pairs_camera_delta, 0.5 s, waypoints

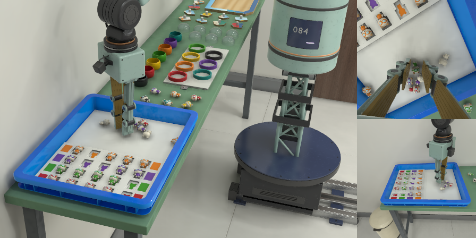R -158 13 1546, -2 86 52, -58 -43 69, 31. Camera 847, 3 -86 -51

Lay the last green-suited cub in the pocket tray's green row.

position x=+0 y=+3 z=+2 rotation rx=+0.0 ry=+0.0 rz=+0.0 grip=-16
